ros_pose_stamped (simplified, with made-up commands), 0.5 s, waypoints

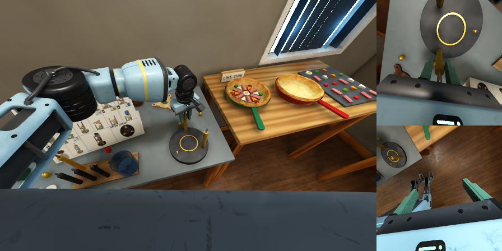R 335 -369 1268, 0 0 -100, 0 -100 0, 110. L 541 18 896, 0 0 -100, -51 86 0, 29. Base. Head 1 54. Camera 163 1 1353, 59 1 -80, 1 -100 0
right_pose: {position: {x: 0.3352, y: -0.3692, z: 1.2677}, orientation: {x: 1.000, y: 0.000, z: 0.000, w: 0.000}}
right_gripper: {position: 0.1100}
left_pose: {position: {x: 0.5414, y: 0.0176, z: 0.8961}, orientation: {x: 0.266, y: -0.964, z: 0.000, w: 0.002}}
left_gripper: {position: 0.0285}
base: {forward: 0.0000, left: 0.0000, turn_left: 0.000}
head: {pan: 0.009, tilt: 0.934}

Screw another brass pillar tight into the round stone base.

right_pose: {position: {x: 0.3353, y: -0.3691, z: 1.2678}, orientation: {x: 1.000, y: 0.000, z: 0.000, w: 0.000}}
left_pose: {position: {x: 0.5415, y: 0.0172, z: 0.8967}, orientation: {x: 0.760, y: -0.650, z: 0.001, w: 0.001}}
